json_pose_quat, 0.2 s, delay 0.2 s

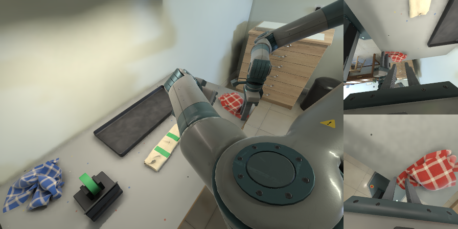R 367 54 794, 1 -2 -100, 44 -90 2, 30. L 483 233 968, 1 -77 -64, 100 1 0, 30. Base. Camera 252 743 1378, 48 -56 -67, -79 -62 -5
{"right": {"position": [0.367, 0.054, 0.794], "rotation": [0.009, 0.974, 0.225, 0.004], "gripper": 0.030}, "left": {"position": [0.483, 0.233, 0.968], "rotation": [0.301, 0.639, 0.642, -0.298], "gripper": 0.030}, "base": [0.000, 0.000, 0.000]}

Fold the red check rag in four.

{"right": {"position": [0.367, 0.054, 0.789]}}
